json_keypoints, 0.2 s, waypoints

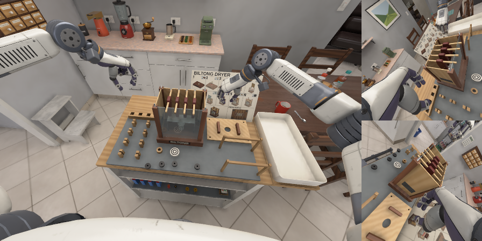R 647 -164 257, 17 -14 -98, 0 99 -14, 21, tips 15 29 124, 24 65 125, 6 65 125, -10 40 66, -21 39 60. L 568 277 368, 0 0 -100, -77 64 0, 39, tips 15 -20 124, 23 -73 126, 6 -73 125, -10 -40 66, -22 -39 59. Base. Head 6 50. Camera 127 8 692, 64 7 -76, 11 -99 0
{"right": {"points": [626.9, -147.7, 374.2, 646.8, -184.6, 259.9, 646.9, -144.3, 254.2], "thumb": [15.1, 29.1, 124.0], "index": [23.9, 64.6, 125.3], "middle": [6.4, 64.8, 124.9], "ring": [-9.8, 40.4, 66.1], "little": [-21.0, 38.8, 59.9]}, "left": {"points": [568.5, 277.5, 487.7, 546.0, 295.9, 367.6, 590.9, 258.2, 367.8], "thumb": [14.8, -19.7, 124.4], "index": [23.3, -73.4, 125.9], "middle": [6.0, -73.2, 125.4], "ring": [-10.2, -39.6, 65.6], "little": [-21.7, -39.4, 59.3]}, "base": [0.0, 0.0, 0.000], "head": [0.107, 0.867]}

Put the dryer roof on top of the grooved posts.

{"right": {"points": [627.5, -149.1, 314.5, 646.8, -184.1, 199.6, 646.9, -144.8, 194.5], "thumb": [15.2, 28.9, 124.0], "index": [23.8, 63.7, 125.3], "middle": [6.4, 64.9, 124.9], "ring": [-9.9, 40.6, 65.9], "little": [-20.8, 38.7, 59.9]}, "left": {"points": [569.6, 277.6, 487.9, 547.2, 295.9, 367.8, 592.0, 258.3, 367.9], "thumb": [14.9, -19.8, 124.4], "index": [23.3, -73.6, 125.9], "middle": [6.0, -73.1, 125.4], "ring": [-9.3, -39.0, 66.0], "little": [-21.5, -39.4, 59.4]}, "base": [0.0, 0.1, 0.000]}
